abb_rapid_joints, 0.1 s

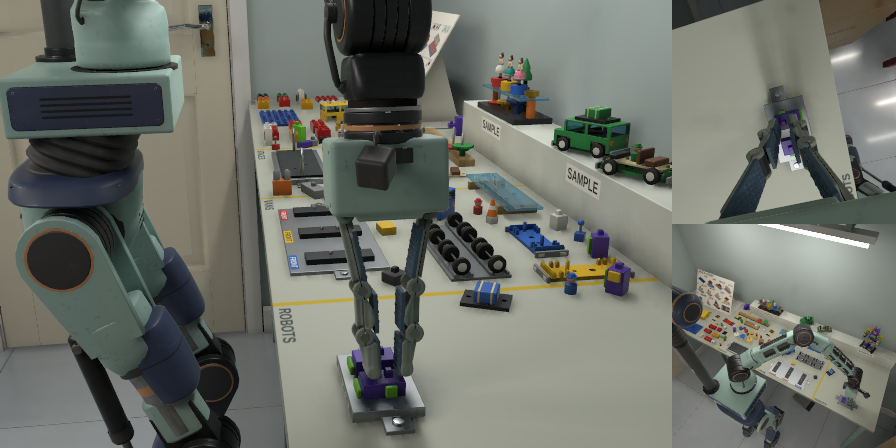R joints 42 61 -33 79 37 42 5, 302 -562 46, 0 -15 -99, -100 0 0, 15. Torso joints 402. Base. Camera 183 -1118 349, 13 94 -32, 99 -14 -1
MoveAbsJ [42.3,61.4,-32.9,79.4,37.2,42.1,4.7], vmax, fine, tool0;
g_MoveTo 15.5;
Set_torso [402.2];
Set_base [0.0,0.0,0.0];

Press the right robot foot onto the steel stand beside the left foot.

MoveAbsJ [41.9,60.4,-33.3,79.8,36.8,42.6,4.9], vmax, fine, tool0;
g_MoveTo 16.5;
Set_base [0.0,0.2,0.0];
